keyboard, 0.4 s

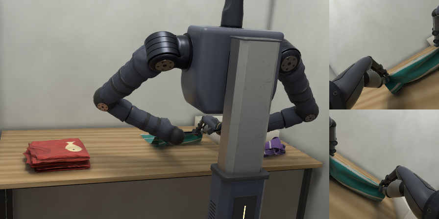R 201 537 1772, -41 69 59, -32 -72 62, 0, tips 16 38 126, 22 52 126, 4 49 126, -13 47 122, -28 49 109. L 25 538 1688, -21 69 69, 27 72 -64, 0, tips 15 -40 125, 22 -53 126, 4 -52 126, -12 -47 122, -28 -49 109. Base. Camera 610, 2 24 97, 100 -7 0

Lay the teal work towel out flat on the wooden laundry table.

R> d2 f3 s4 L> d2 f2 s5
